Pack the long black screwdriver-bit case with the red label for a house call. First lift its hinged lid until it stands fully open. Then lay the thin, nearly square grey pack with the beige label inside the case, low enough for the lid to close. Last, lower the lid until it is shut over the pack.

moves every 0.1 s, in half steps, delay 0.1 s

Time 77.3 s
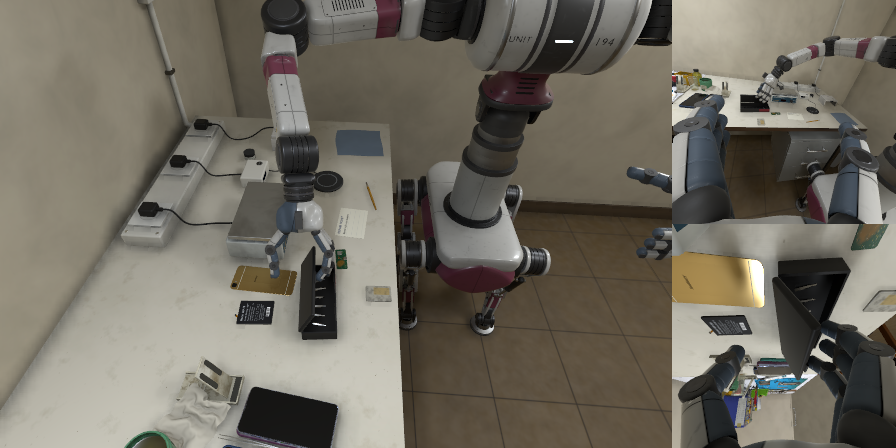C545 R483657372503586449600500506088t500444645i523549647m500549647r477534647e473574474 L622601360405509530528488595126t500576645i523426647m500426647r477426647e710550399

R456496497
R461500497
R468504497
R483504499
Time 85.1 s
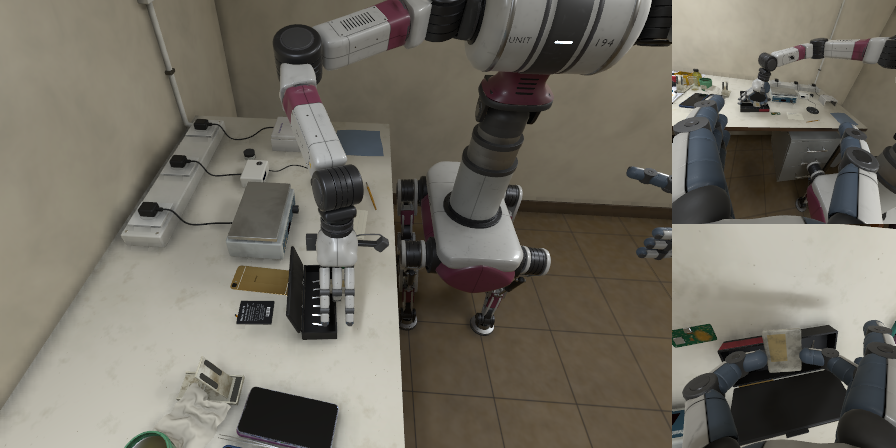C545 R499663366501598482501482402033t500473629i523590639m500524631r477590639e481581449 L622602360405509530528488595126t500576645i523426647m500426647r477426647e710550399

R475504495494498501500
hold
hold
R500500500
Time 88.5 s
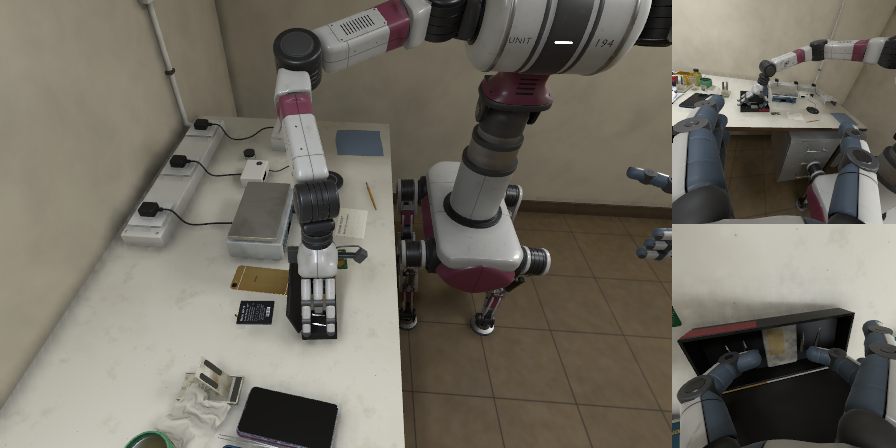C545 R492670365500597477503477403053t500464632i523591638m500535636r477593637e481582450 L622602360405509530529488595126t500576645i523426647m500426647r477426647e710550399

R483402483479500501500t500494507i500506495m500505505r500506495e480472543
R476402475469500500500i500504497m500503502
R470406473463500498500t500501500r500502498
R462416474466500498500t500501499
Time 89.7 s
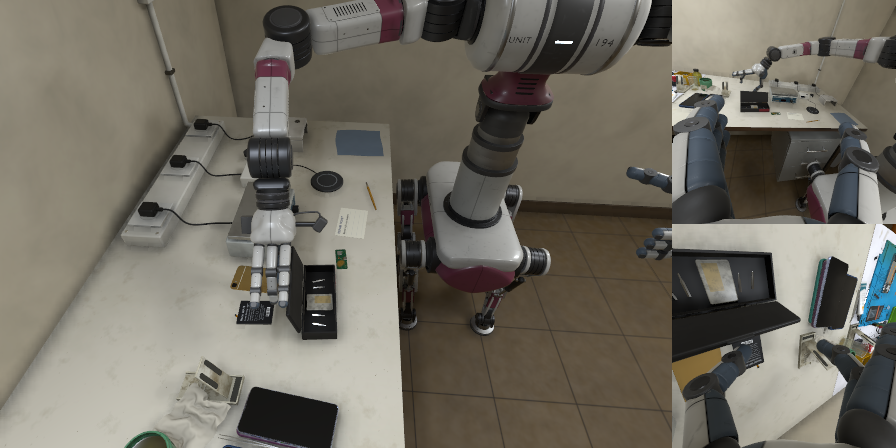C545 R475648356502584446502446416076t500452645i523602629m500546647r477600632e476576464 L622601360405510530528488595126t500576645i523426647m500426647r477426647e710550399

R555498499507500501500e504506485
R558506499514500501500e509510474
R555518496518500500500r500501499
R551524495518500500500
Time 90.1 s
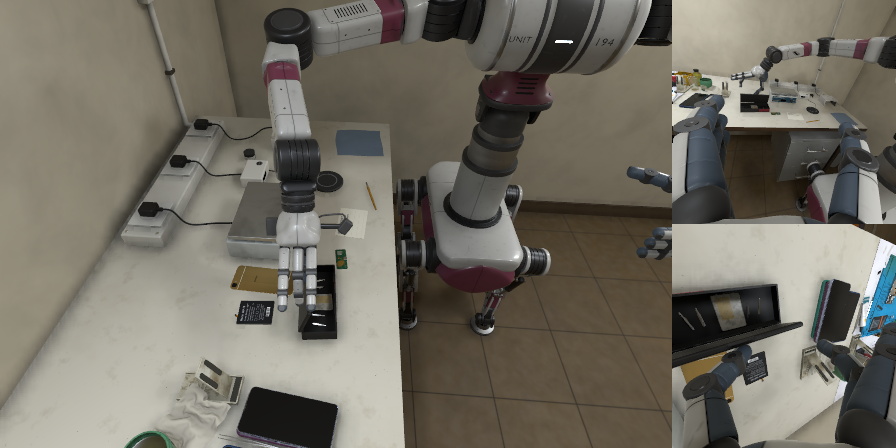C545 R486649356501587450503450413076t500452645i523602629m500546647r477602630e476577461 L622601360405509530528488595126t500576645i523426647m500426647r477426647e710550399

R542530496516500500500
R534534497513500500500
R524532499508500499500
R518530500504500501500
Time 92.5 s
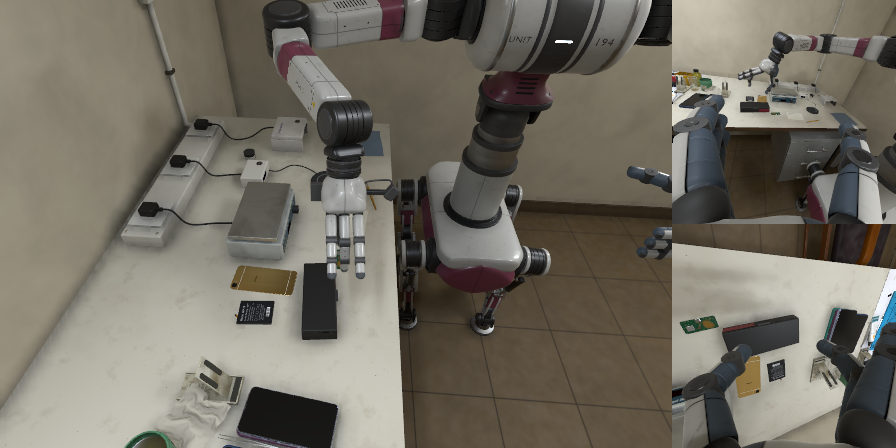C545 R504637368500593462503462407077t500452645i523602629m500546647r477603629e475572464 L622601360405509530529488595126t500576645i523426647m500426647r477426647e710550399

hold
hold
hold
hold
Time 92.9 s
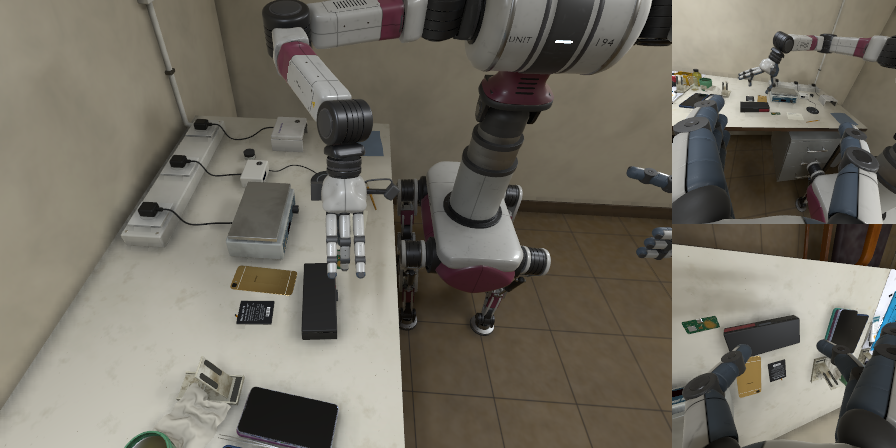C545 R504637368501593463503463407076t500452645i523602629m500546647r477603629e475572463 L622601360405509530529488595126t500576645i523426647m500426647r477426647e710550399

hold
hold
hold
hold
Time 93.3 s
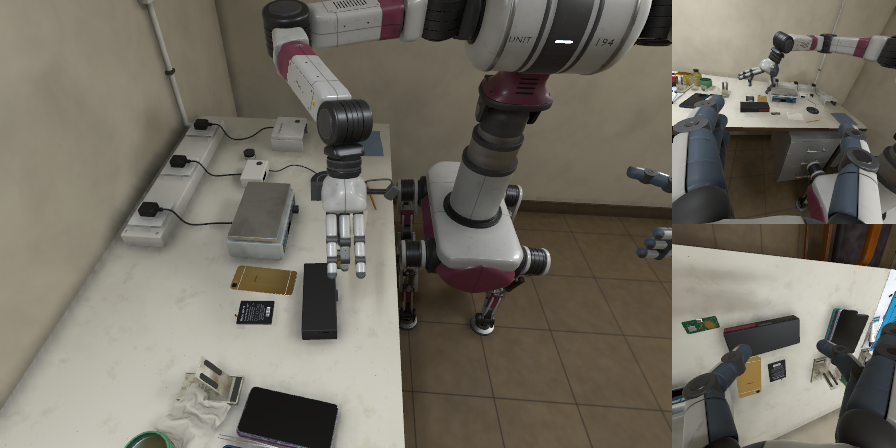C545 R504637368501593463503463407076t500452645i523602630m500546647r477603629e475572463 L622601360405509530529488595126t500576645i523426647m500426647r477426647e710550399

done
